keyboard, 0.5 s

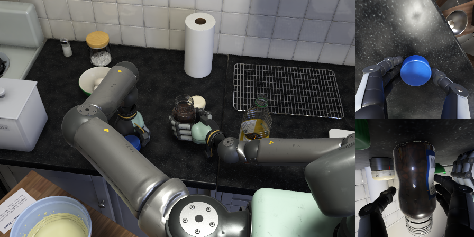R 30 1003 879, -55 28 79, -82 -1 -57, 84, tips 0 -51 145, 23 46 147, 0 51 147, -23 50 147. L -154 1066 819, -1 100 -1, -81 -1 -59, 62, tips 0 43 145, 23 -34 147, 0 -37 147, -23 -34 147. Camera 1087, 0 75 66, 100 0 0

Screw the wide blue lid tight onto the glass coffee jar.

R> x5 thumb 0 3 0 index 0 5 -1 L> thumb 0 1 1 index 0 7 0 ring 0 2 0
